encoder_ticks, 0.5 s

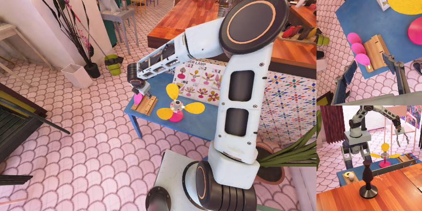R joints -12 42 58 112 -78 48 -51, 390 423 194, 39 18 -90, -20 -94 -27, 84. Torso joints 348. Base. Camera -13 161 732, 53 20 -83, 36 -93 0
1916,2524,2712,3323,1158,2597,1471,84,348,0,0,2048

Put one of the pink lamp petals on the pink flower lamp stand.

1663,2699,2594,3060,1128,2784,1307,76,348,0,0,2048
